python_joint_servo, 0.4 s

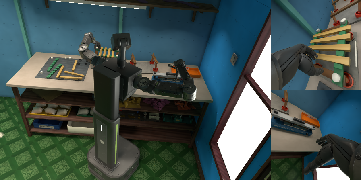R joints 136 79 -119 128 78 -73 50, 451 -301 276, 0 0 -100, 100 0 0, 81, tips 13 -10 103, 18 89 104, 3 90 105, -11 90 102, -24 88 86. L joints 53 79 -36 50 96 -70 -41, 467 672 192, 0 1 -100, -100 8 0, 37, tips 12 -15 105, 17 -64 106, 4 -64 106, -10 -64 102, -24 -65 92. Torso joints 697. Base. Camera -966 -809 1184, 67 44 -59, 60 -80 8
right.servo_j([2.365, 1.383, -2.078, 2.231, 1.366, -1.271, 0.873])
right.gripper.move(0.081)
right.move_thumb(0.013, -0.010, 0.103)
right.move_index(0.018, 0.089, 0.104)
right.move_middle(0.003, 0.090, 0.105)
right.move_ring(-0.011, 0.090, 0.102)
right.move_little(-0.024, 0.088, 0.086)
left.servo_j([0.927, 1.376, -0.620, 0.870, 1.679, -1.220, -0.708])
left.gripper.move(0.037)
left.move_thumb(0.012, -0.015, 0.105)
left.move_index(0.017, -0.064, 0.106)
left.move_middle(0.004, -0.064, 0.106)
left.move_ring(-0.010, -0.064, 0.102)
left.move_little(-0.024, -0.065, 0.092)
torso.move(0.697)
base.move(0.000, 0.000, 0.000)

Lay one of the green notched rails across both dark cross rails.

right.servo_j([2.366, 1.383, -2.078, 2.232, 1.366, -1.272, 0.874])
left.servo_j([0.920, 1.379, -0.617, 0.870, 1.692, -1.215, -0.713])
left.move_thumb(0.013, -0.014, 0.105)
base.move(0.015, 0.014, 0.197)
